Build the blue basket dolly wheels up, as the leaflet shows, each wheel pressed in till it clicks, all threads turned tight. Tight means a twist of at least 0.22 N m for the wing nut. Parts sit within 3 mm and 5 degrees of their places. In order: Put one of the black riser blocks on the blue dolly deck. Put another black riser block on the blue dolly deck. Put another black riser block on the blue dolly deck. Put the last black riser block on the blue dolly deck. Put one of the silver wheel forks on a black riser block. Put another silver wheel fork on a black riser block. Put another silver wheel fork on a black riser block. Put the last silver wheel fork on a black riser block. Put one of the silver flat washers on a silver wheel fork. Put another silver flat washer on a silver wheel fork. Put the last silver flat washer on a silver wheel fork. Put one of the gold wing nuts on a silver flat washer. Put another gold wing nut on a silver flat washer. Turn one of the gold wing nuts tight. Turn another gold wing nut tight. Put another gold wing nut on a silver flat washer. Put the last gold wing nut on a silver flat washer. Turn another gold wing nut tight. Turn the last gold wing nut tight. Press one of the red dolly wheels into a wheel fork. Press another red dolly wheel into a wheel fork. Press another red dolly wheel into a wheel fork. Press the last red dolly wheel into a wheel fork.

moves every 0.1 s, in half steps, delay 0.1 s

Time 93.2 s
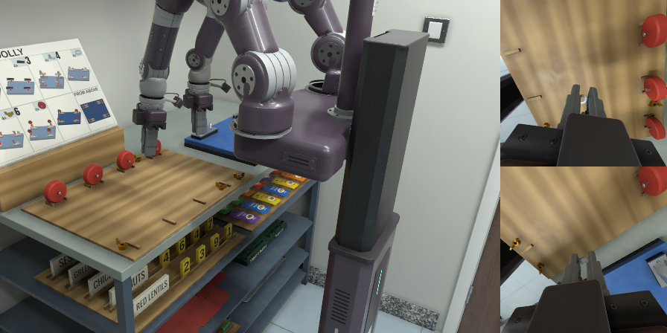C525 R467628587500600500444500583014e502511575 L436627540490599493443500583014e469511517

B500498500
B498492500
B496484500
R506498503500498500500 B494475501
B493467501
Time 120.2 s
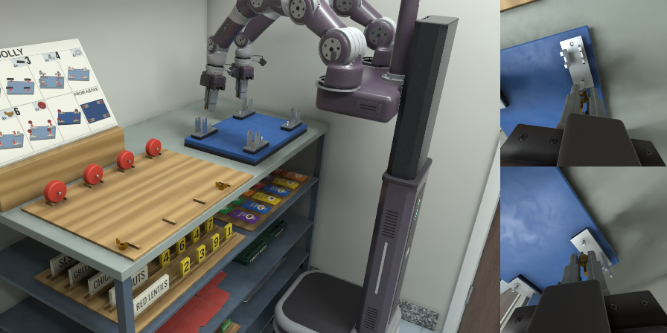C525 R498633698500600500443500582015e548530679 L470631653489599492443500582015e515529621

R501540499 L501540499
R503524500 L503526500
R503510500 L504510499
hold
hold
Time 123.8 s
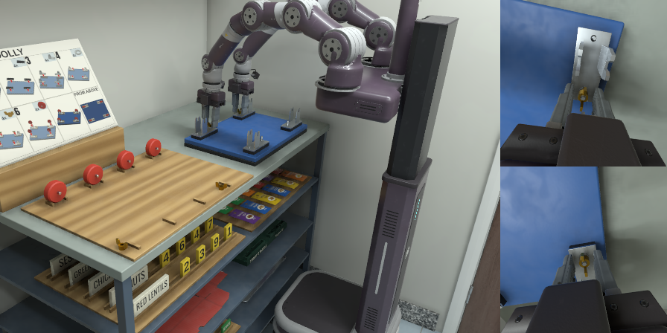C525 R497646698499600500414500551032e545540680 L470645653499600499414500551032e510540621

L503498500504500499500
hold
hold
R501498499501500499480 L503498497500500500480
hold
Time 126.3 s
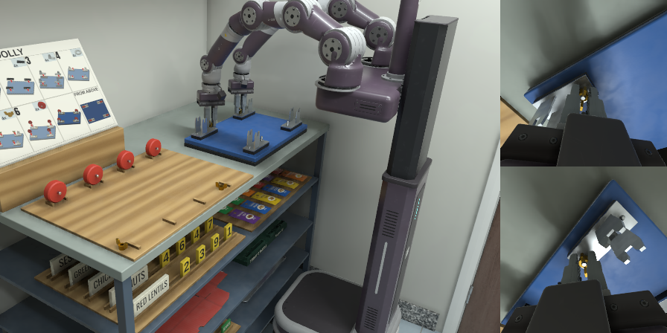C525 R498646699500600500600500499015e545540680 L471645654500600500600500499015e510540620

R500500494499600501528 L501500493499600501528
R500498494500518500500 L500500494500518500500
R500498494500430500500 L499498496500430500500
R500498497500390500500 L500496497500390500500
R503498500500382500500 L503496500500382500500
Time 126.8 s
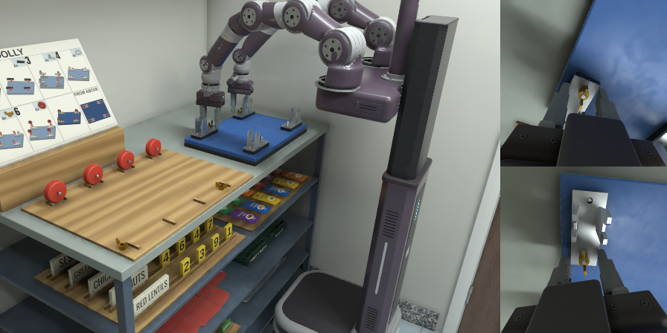C525 R497646698500600500600500495043e545541679 L470645653500600500600500494043e510540620

R503498500500382500500 L503496500500382500500
R503498500500384500500 L503498500500384500500
R501498499500384500500 L501498499500382500500
R501498499501384501500 L501498499500384500500
R501498499503382500500 L501498499500384500500
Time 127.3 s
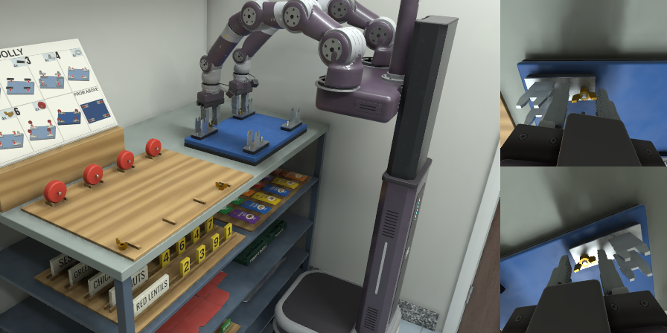C525 R497646698500600500537500593043e545540680 L471645654500600500538500593043e510540620

R503496500501384499500 L501498499500384500500
R503496500501384499500 L501498499500384500500
R501498499500382500500 L503498500500382500500
R503498497500382500500 L503498500501382501500
R503498500501400501469 L501498499501400501469
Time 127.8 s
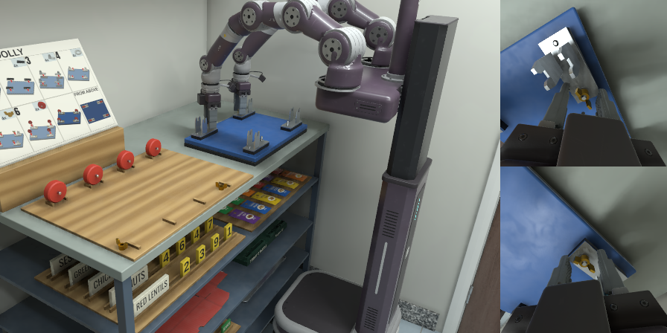C525 R497646698500600500432500573043e545540680 L471645654500600500433500574043e510540620

R503498500501484501500 L501498499500484500500
R501498499500572500500 L501498499500572500500
R501498499500610500500 L503498497500610500500
R501498499500618500500 L504498499499618501500
R503498497499618501496 L504498499499618501496
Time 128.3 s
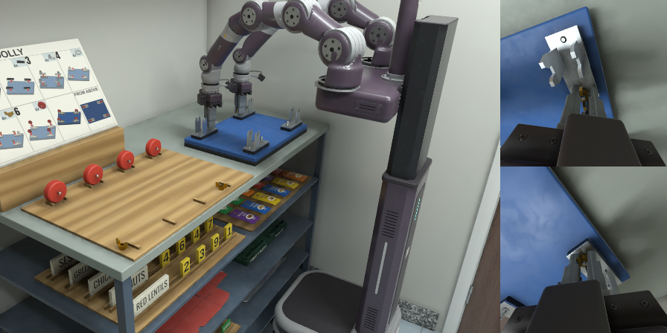C525 R497646698500600500467500595014e545540680 L470645654500600501468499595014e510540620

R503498497499618501500 L506498497499618499500
R501498496499616501500 L504498496497616500500
R501498496499616501500 L504498496497616500500
R501498496499618501500 L506498494499618501500
R501498496499618501500 L504498493500618500500
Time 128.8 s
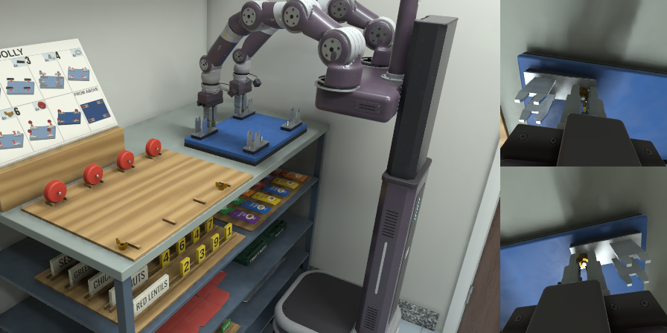C525 R497646699501600501578499562014e545540679 L470645654500600501579500562014e510540620

R501498496499618501500 L504498493499618501500
R501498496499616501500 L503498492499616501500
R501498496500616503500 L501498493499618501500
R501498496500608503500 L501498493499610501500
R501498496499568501500 L500498492499568501500
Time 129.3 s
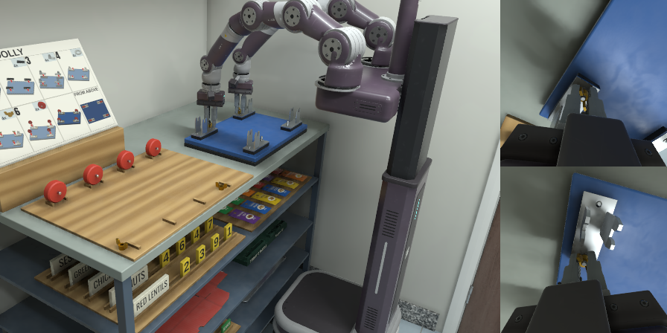C525 R498646699500600500591500459014e545540680 L471645654500600500591500457014e510540620

R500498494499524501500
hold
L499498493500500500500
hold
hold
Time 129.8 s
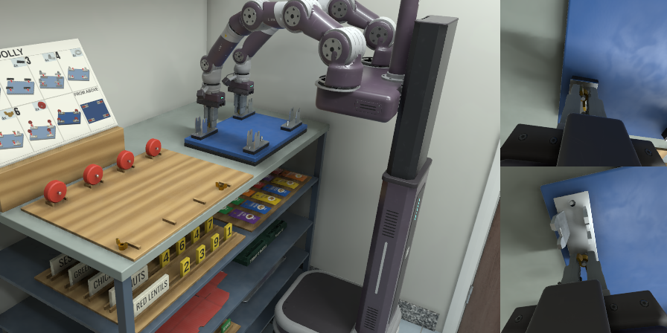C525 R498646699500600500586500449014e545541680 L471645654500600501586500448014e510541620

R500498497500450500529 L500498494499450501529
R500498497500400500500 L500498494500400500500
R501498496500382500500 L501498496501382501500
R503498497500384500500 L501498499500382500500
R503498500500384500500 L503498500500382500500
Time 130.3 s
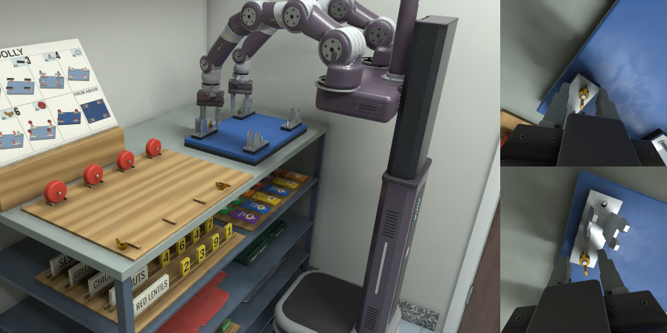C525 R497646698500600500598500518043e545541680 L471645654500600500599500517043e510541620

R501498501500382500500 L503498500500382500500
R503498500501382501500 L501498499500384500500
R504498499501384501500 L501498499500384500500
R501498499501384499500 L501498499501384501500
R501498499501384499500 L501498499501382501500
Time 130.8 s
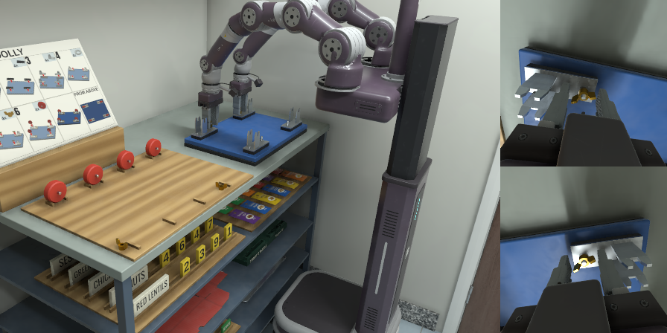C525 R498646698500600500527500596043e545541680 L471645654500600500528500596043e510541620

R501498499500382500500 L501498499500382500500
R501498499500382500500 L501498499500384500500
R501498499503384500500 L503498500500384500500
R503498500503400500469 L503498500500400500469
R503498500500482500500 L501498499500482500500
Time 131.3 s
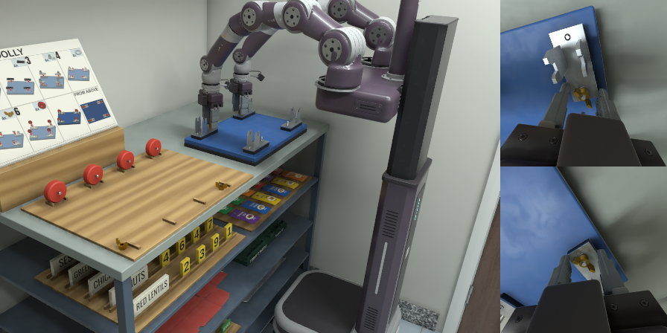C525 R498646698500600500421500561043e545541680 L471645654500600500421500562025e510541620

R501498499499570501500 L503498497500570500500
R503498500500610500500 L500498494501610501496
R504498501500620500496 L499498496501620501500
R506498500499620499500 L499498496500620500500
R504498499497620500500 L497498497500620500500
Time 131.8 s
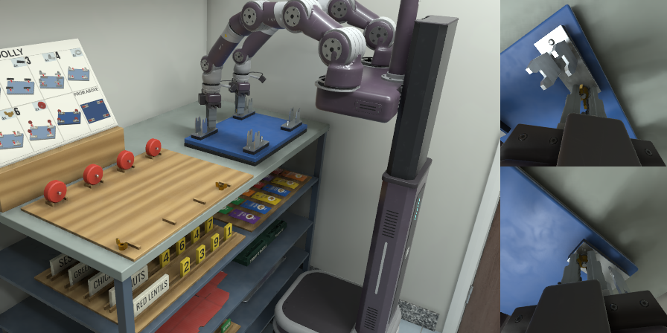C525 R497646698500600501500499600014e545541680 L471645654500600500500500600014e510541620

R506498497499620501500 L497498497500620500500
R506498497499618501500 L499498499500620500500
R504498496499618501500 L499498499501618501500
R504498496499620501500 L499498501501620501500
R503498494497620503500 L499498501500620500500
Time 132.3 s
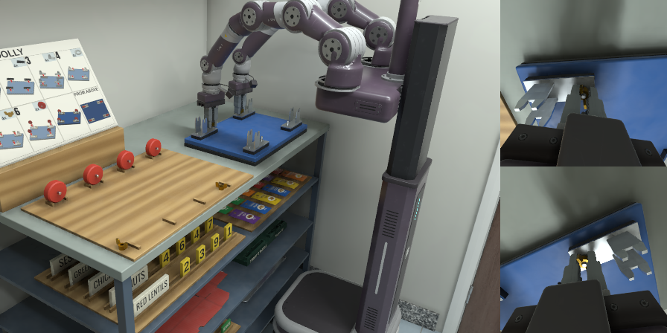C525 R497646699501600501590499543014e545541680 L471645653500600500590500543014e510541620

R503498494497618503500 L501498501500620500500
R503498494499618501500 L501498501500620500500
R501498493499604501529 L501498501500604500529
R500498494499520501500 L503498503500520500500
R501498496500432500500 L503498500500432500500
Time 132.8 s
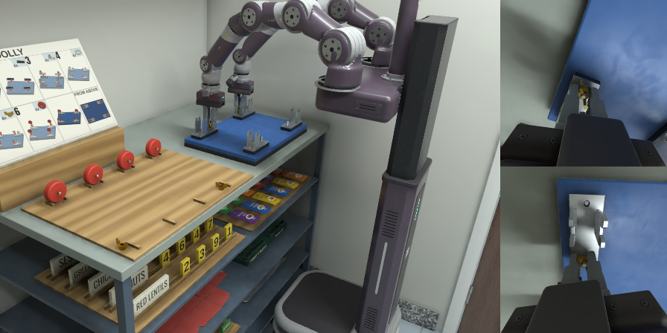C525 R498646699500600500592500461041e545541680 L471645654500600500592500460043e510541620

R501498499501392501500 L503498497501392501500
R501498499500382500500 L503498497501382501500
R501498499500382500500 L501498499500382500500
R501498499500384500500 L501498499500384500500
R503498500500384500500 L501498499500384500500
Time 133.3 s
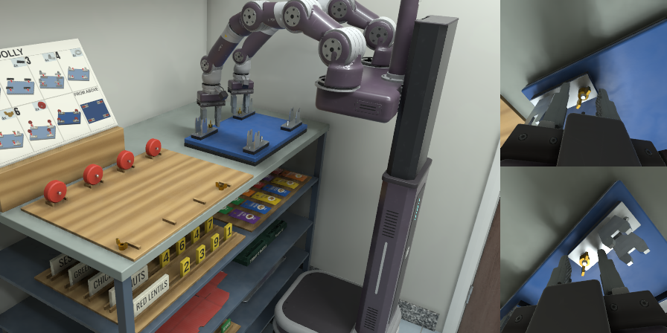C525 R497646698500600500581500559043e545541680 L471645654500600500581500558043e510541620

R503498500503382500500 L501498499500382500500
R503498497503382500500 L501498499501382501500
R503498497500384500500 L504498499501384501500
R501498499500384500500 L504498499501384499500
R501498501501384499500 L501498499500384500500
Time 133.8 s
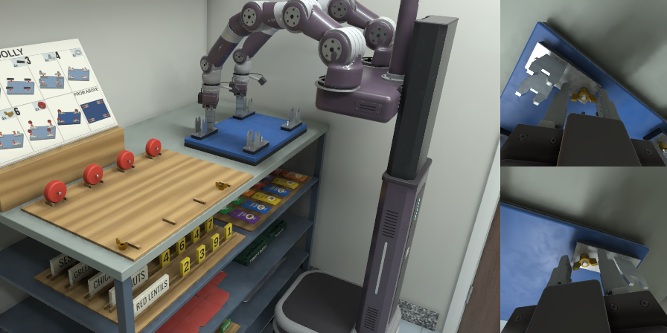C525 R497646698500600500472500596043e545541680 L471645654500600500473500596043e510541620

R501498499501382499500 L500498500500382500500
R501498499500392500500 L501498499501392501500
R503498500501432501500 L503498497501432501500
R504498499
R503498497500498500500 L503496500500498500500
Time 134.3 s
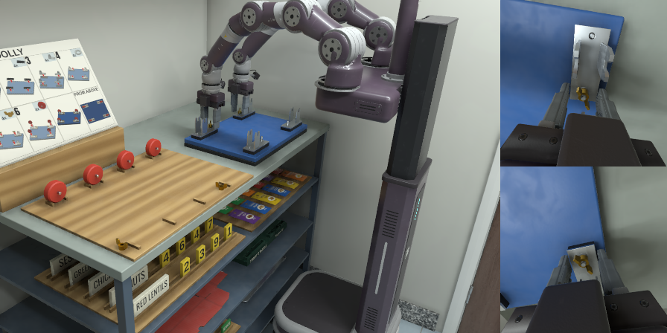C525 R498646698500600500414500551043e545541680 L471645654500600500414500551043e510541620

R501498499500500500500 L501496499500500500500
L500498500
R501498499500508500469 L501500499500508500469
R501496499500550500500 L501498499500550500500
R501498499500594500500 L503498497500594500500
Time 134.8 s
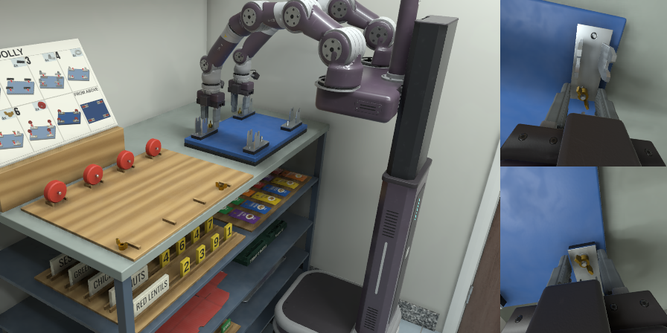C525 R497646698500600500423500564014e545541680 L471645654500600500424500565015e510541620

R501498499499614501496 L504498499500614500496
R503498500499618501500 L504498499500618500500
R504498499500616500500 L504498499500616500500
R503498497500616500500 L504498499500616500500
R503498497499616501500 L503498497500616500500
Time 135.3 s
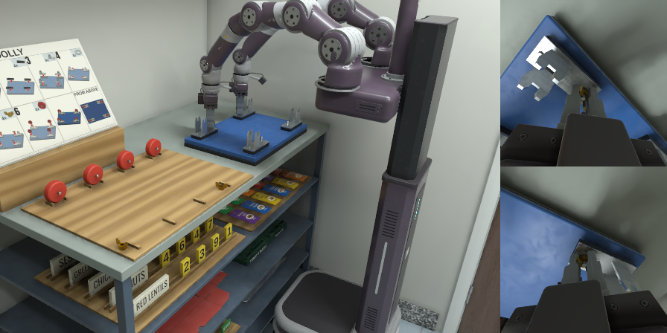C525 R497646699500600501522499597014e545541680 L471645654500600500523500597014e510541620

R503498497499618501500 L503498497500618500500
R503498497499618501500 L503498497499618501500
R503498497499618501500 L504498496499618501500
R503498497499616501500 L504498496500616500500
R501498496499616501500 L503498497500616500500
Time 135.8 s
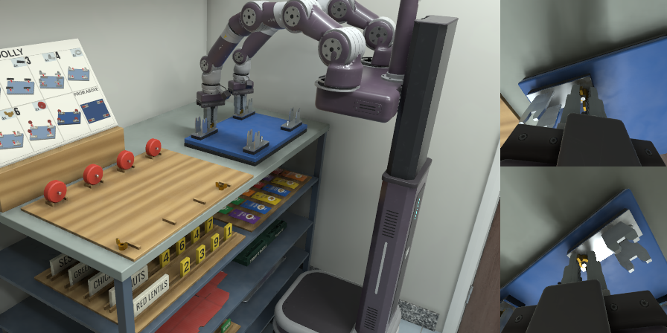C525 R497646699500600501595499532014e545541680 L471646654500600501595500532014e510541620

R501498496499616501500 L503498497499616501500
R501498496499600501529 L501498496499600501529
R501498496499518501500 L501498496500518500500
R501498496500430503500 L503498497500430500500
R501498499501390501500 L501498499500390500500
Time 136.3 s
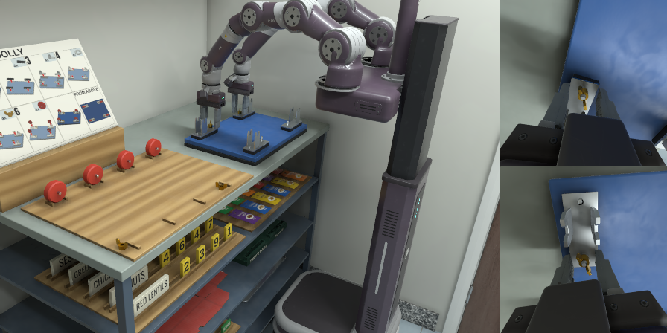C525 R498646698500600500599500484043e545541680 L471646654500600500599500484043e510541620

R500498500500384500500 L500498500500384500500
R501498499500384500500 L501498499500384500500
R503498500500384500500 L503498500500384500500
R503496500501382499500 L503496500500382500500
R501496499501384499500 L501498499500384500500
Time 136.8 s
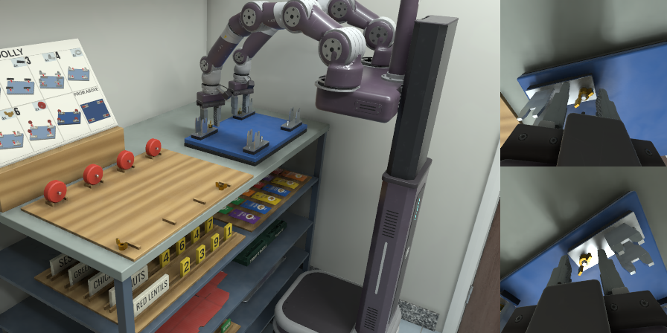C525 R498646698500600500557500582043e545541680 L471645654500600500557500582043e510541620

R501498499500384500500 L503498497500384500500
R501500499500382500500 L503498497500382500500
R501498499501384501500 L501498499500384500500
R503498497503384500500 L501498499500384500500
R504498499501384499500 L501498499501384501500
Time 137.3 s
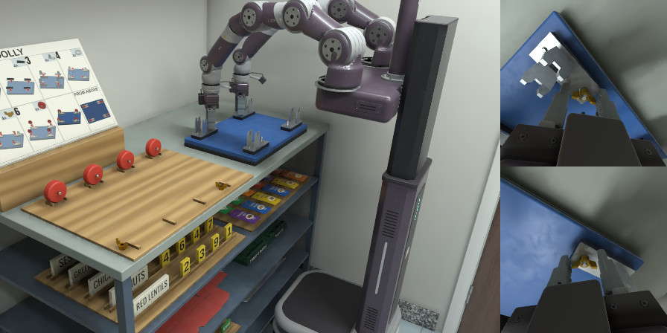C525 R497646698500600500451500587043e545541680 L471646654500600500452500588043e510541620

R503498500500398500469 L503498500501398501469
R501498499500482500500 L503498500500482500500
R501498499500572500500 L501498499500572500500
R504498501500610500500 L503498497500610500496
R506498500500618500496 L503498497500618500500
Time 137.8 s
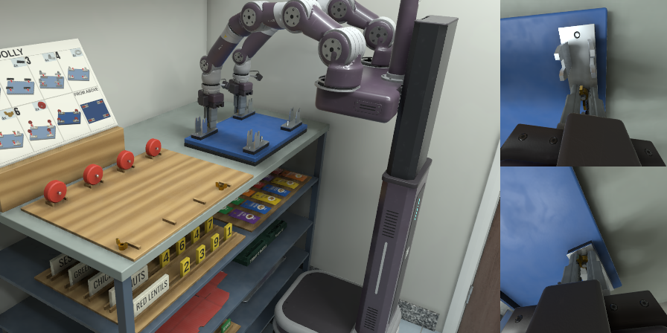C525 R497646698500600500447500585014e545541680 L471646654500600500447500585014e510541620

R506498500500620500500 L503498497500620500500
R506498497499620501500 L503498497499618501500
R506498497499618501500 L503498497499616501500
R506498497497618500500 L503498497500618500500
R504498496497618500500 L503498497500618500500
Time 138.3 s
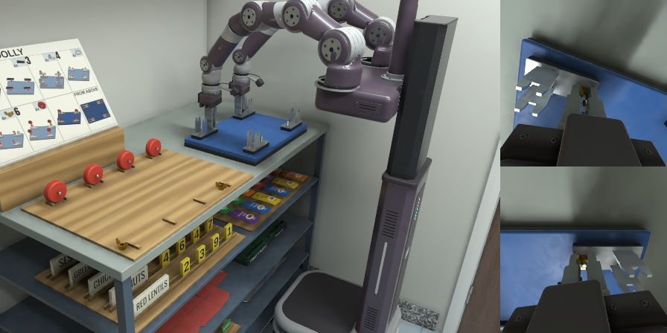C525 R497646699500600501554499584014e545541680 L471646654500600500555500584014e510541620

R506498494499618501500 L503498497500616500500
R504498493499618501500 L503498497500616500500
R503498494499618501500 L503498497500618500500
R501498493499618501500 L503498497500616500500
R501498493499610501500 L503498497500608500500
